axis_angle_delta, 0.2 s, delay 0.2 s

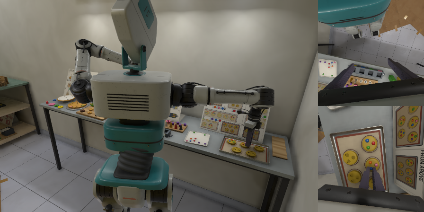R 304 -642 30, 0 0 -100, 79 -62 0, 11. L 300 41 244, 0 0 -100, 0 100 0, 128. Base. Camera -758 -194 688, 92 9 -38, 10 -99 1

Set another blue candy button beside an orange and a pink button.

right position: 0.0 0.0 0.0; rotation: -0.61 -0.72 -0.33 0.1; gripper: 1.8
base: 0.0 0.0 0.0
